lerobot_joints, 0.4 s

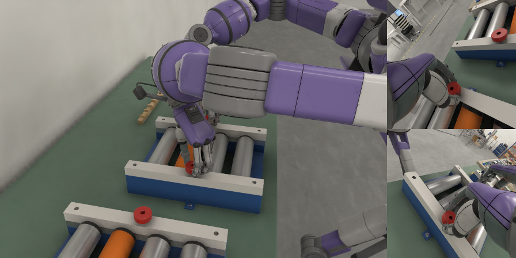R joints 137 43 -119 93 -40 63 96, 475 -121 901, 0 -1 -100, -42 91 0, 26, tips 16 26 124, 24 67 125, 6 66 124, -10 43 56. L joints 131 16 -111 80 115 -109 -162, 476 107 900, -1 -1 -100, 74 -67 0, 26, tips 15 -26 124, 24 -68 125, 7 -67 125, -10 -44 55. Torso joints 366. Base. Camera 357 684 1345, 17 -84 -51, -98 -21 1
{"right_j1.pos": 136.8, "right_j2.pos": 42.6, "right_j3.pos": -119.0, "right_j4.pos": 92.9, "right_j5.pos": -39.9, "right_j6.pos": 63.1, "right_j7.pos": 95.5, "right_grip.pos": 27, "right_thumb_x.pos": 16.3, "right_thumb_y.pos": 25.8, "right_thumb_z.pos": 124.1, "right_index_x.pos": 24.3, "right_index_y.pos": 67.4, "right_index_z.pos": 124.9, "right_middle_x.pos": 5.8, "right_middle_y.pos": 66.5, "right_middle_z.pos": 124.4, "right_ring_x.pos": -10.0, "right_ring_y.pos": 43.1, "right_ring_z.pos": 55.5, "left_j1.pos": 130.8, "left_j2.pos": 16.4, "left_j3.pos": -111.3, "left_j4.pos": 80.1, "left_j5.pos": 114.6, "left_j6.pos": -108.9, "left_j7.pos": -162.2, "left_grip.pos": 27, "left_thumb_x.pos": 14.9, "left_thumb_y.pos": -26.1, "left_thumb_z.pos": 124.4, "left_index_x.pos": 24.0, "left_index_y.pos": -67.5, "left_index_z.pos": 125.4, "left_middle_x.pos": 6.6, "left_middle_y.pos": -67.1, "left_middle_z.pos": 125.3, "left_ring_x.pos": -10.0, "left_ring_y.pos": -43.6, "left_ring_z.pos": 55.5, "t1.pos": 365.8, "forward.pos": 0.0, "left.pos": 0.0, "turn_left.pos": 0.0}

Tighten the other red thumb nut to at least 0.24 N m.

{"right_j1.pos": 137.4, "right_j2.pos": 43.5, "right_j3.pos": -119.6, "right_j4.pos": 94.3, "right_j5.pos": -40.4, "right_j6.pos": 60.9, "right_j7.pos": 98.1, "right_grip.pos": 32, "right_thumb_x.pos": 15.9, "right_thumb_y.pos": 23.4, "right_thumb_z.pos": 124.3, "right_index_x.pos": 24.1, "right_index_y.pos": 70.2, "right_index_z.pos": 124.9, "right_middle_x.pos": 5.8, "right_middle_y.pos": 69.3, "right_middle_z.pos": 124.5, "right_ring_x.pos": -10.7, "right_ring_y.pos": 42.6, "right_ring_z.pos": 56.3, "left_j1.pos": 131.5, "left_j2.pos": 15.9, "left_j3.pos": -112.0, "left_j4.pos": 81.5, "left_j5.pos": 113.4, "left_j6.pos": -108.7, "left_j7.pos": -163.7, "left_grip.pos": 32, "left_thumb_x.pos": 15.0, "left_thumb_y.pos": -23.0, "left_thumb_z.pos": 124.5, "left_index_x.pos": 24.4, "left_index_y.pos": -70.5, "left_index_z.pos": 125.2, "left_middle_x.pos": 6.6, "left_middle_y.pos": -69.8, "left_middle_z.pos": 125.2, "left_ring_x.pos": -10.0, "left_ring_y.pos": -43.7, "left_ring_z.pos": 55.5, "t1.pos": 365.6, "forward.pos": 0.0, "left.pos": 0.1, "turn_left.pos": 0.0}
